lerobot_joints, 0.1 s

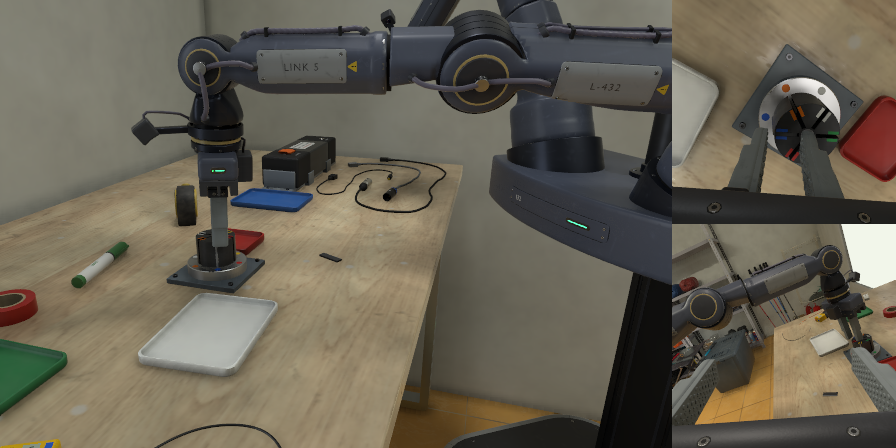R joints 77 14 15 121 56 90 47, 325 -310 281, 57 82 -7, 77 -56 -30, 110. L joints -22 95 4 4 -19 86 -160, 664 -73 71, 2 -8 -100, -6 -100 8, 26. Torso joints 538. Camera 712 614 319, -28 -90 -33, -95 30 1
{"right_j1.pos": 76.5, "right_j2.pos": 14.1, "right_j3.pos": 15.0, "right_j4.pos": 121.3, "right_j5.pos": 56.1, "right_j6.pos": 89.6, "right_j7.pos": 46.5, "right_grip.pos": 100, "left_j1.pos": -21.9, "left_j2.pos": 95.4, "left_j3.pos": 4.5, "left_j4.pos": 3.7, "left_j5.pos": -19.4, "left_j6.pos": 85.7, "left_j7.pos": -159.9, "left_grip.pos": 24, "t1.pos": 537.7}

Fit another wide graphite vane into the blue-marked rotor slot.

{"right_j1.pos": 76.5, "right_j2.pos": 14.1, "right_j3.pos": 15.0, "right_j4.pos": 121.3, "right_j5.pos": 56.1, "right_j6.pos": 89.6, "right_j7.pos": 46.6, "right_grip.pos": 100, "left_j1.pos": -22.4, "left_j2.pos": 96.6, "left_j3.pos": 4.5, "left_j4.pos": 1.5, "left_j5.pos": -19.4, "left_j6.pos": 86.7, "left_j7.pos": -159.9, "left_grip.pos": 21, "t1.pos": 537.6}
